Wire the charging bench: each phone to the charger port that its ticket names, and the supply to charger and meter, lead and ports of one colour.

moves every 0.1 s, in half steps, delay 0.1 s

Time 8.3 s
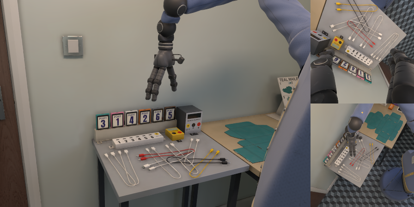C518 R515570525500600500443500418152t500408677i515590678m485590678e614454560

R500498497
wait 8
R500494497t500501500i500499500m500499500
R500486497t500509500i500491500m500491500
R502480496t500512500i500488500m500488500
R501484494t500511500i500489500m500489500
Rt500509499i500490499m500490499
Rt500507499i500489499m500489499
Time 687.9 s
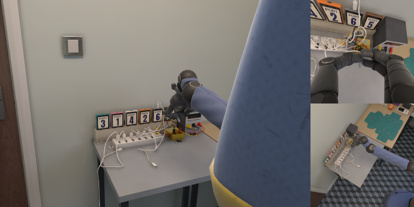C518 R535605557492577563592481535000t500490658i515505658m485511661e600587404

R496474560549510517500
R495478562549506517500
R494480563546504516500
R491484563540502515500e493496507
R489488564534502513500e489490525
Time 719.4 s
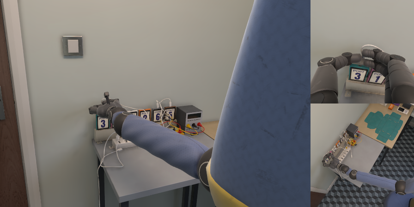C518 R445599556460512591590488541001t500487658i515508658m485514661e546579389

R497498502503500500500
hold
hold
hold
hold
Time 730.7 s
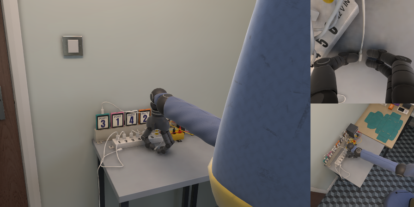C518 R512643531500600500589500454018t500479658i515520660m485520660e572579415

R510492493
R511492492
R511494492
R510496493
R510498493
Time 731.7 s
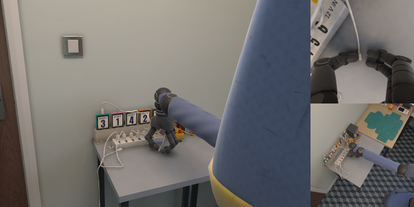C518 R516641529500600500589500454018t500479658i515520660m485520660e575581413

R496484532
R499490526
hold
hold
hold
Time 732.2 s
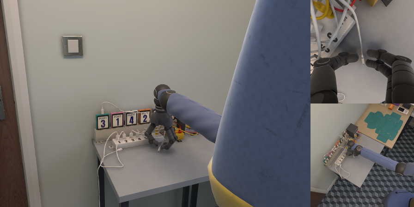C518 R516639534500600500589500454018t500479658i515520660m485520660e573578417

hold
hold
R498500497500494500500
R497502495500486500500
R495504493501482502500
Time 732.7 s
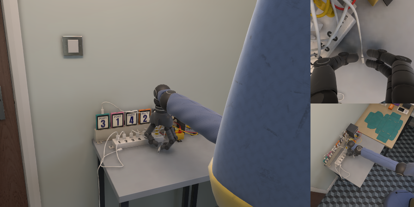C518 R515640534500600500591500458018t500479658i515520660m485520660e573578417

R497506492501484502500
R498504494502484499500
R498502497502484499500
R499506498
R499510498
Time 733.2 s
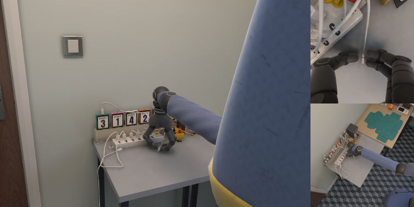C518 R515642533500600500596500471018t500479658i515520660m485520660e573579416

R493506500
R487500502
R484494502
R488492501
R490490500
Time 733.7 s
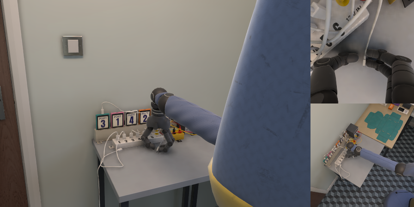C518 R512643534500600500596500471018t500479658i515520660m485520660e571578417

R490490500
R488492501
R488494501
R490496503
R490496503
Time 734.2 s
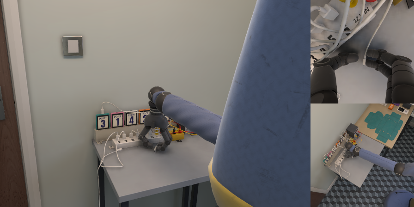C518 R509642535500600500596500471018t500479658i515520660m485520660e570577418

R491496501
R492496499
R498490497
R504482495
R514480495
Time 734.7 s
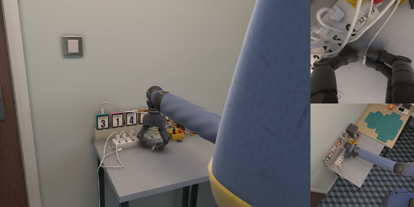C518 R508640535500600500596500471018t500479658i515520660m485520660e569576419

R519484492
hold
R505496497
hold
hold
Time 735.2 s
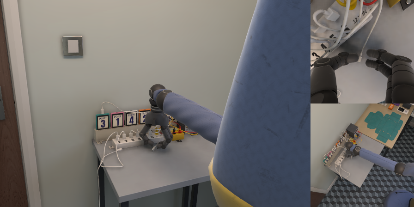C518 R510639535500600500596500471018t500479658i515520660m485520660e571577418

hold
hold
R498498494500504500500
R496500491500510500500t500504498i500497499m500497499
R492504489500514500500t500501500i500499500m500499500
R492506489500514500500t500504498i500497499m500497499
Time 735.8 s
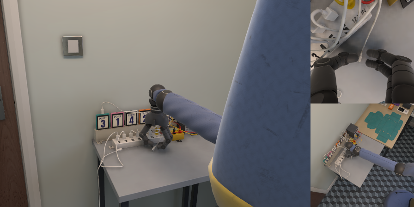C518 R510640534500600500594500466015t500481657i515519659m485519659e570577417

R493504490500512500500t500500501i500499501m500499501
R497500492500508500500t500502500i500498500m500498500
R499504496t500498502i500501501m500501501
R500510497500502500500t500499501i500501500m500500501
R500508497
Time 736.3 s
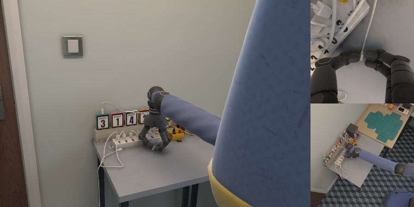C518 R508642532500600500591500459013t500482658i515517660m485518660e570578417

hold
hold
Rm500500499
Rt500504500i500496500m500495499
Rt500505500
R502496499i500495500m500495500
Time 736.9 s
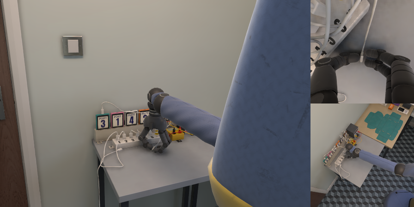C518 R508643532500600500591500459009t500484659i515516660m485515660e570578417

Rt500504500i500495500m500495500
Rt500503500i500495500m500495500
Rt500499500i500501500m500500499
Rt500502498i500498499m500498499
Rt500505497i500496498m500496498
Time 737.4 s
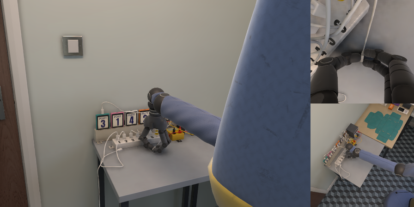C518 R509643532500600500591500459005t500485659i515513660m485512660e570578417

Rt500506497i500495498
hold
hold
R500492497m500496498
R500488497502498499500
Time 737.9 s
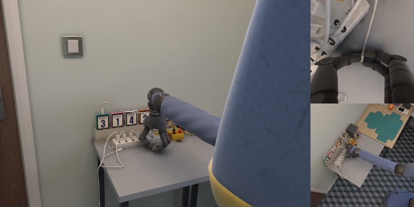C518 R509643532500600500591500459002t500487658i515512660m485511660e570578417

R506484498502492499500
R512482499500482500500
R517484500500470500500
R523486501501458502500
R528492502500450500500
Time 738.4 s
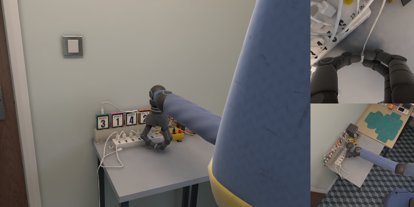C518 R512640533500600501598500479002t500487658i515512660m485511660e572579416

R531494502500444500500
R534496503500440500500
R534496503500440500500
R534496503500440500500
R534496503500442500500
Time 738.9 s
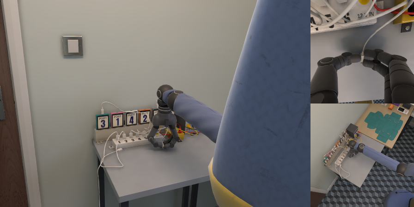C518 R521639534500600501595499531002t500487658i515512660m485511660e576580415

R534496503498442501500e500496510
R534496503500440500500e498494514
R534496503500440500500e500494514
R532496504500442500500
R530498504498446501500
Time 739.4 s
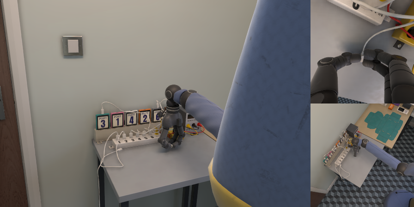C518 R530639536500600501565499576002t500487658i515512660m485511660e576580416

R526504501498454501500
R519508499500466500500
R512510499500478500500
R507510500500488500500
R504506499
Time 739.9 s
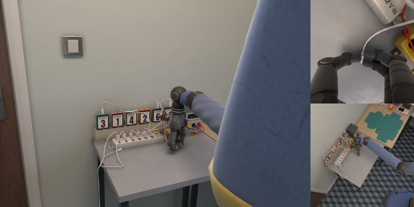C518 R534642536500600500542500591002t500487658i515512660m485511660e578579417

R502502499
R500498497
hold
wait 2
Rt500502498i500499499m500499499
Rt500496500i500504500m500504500
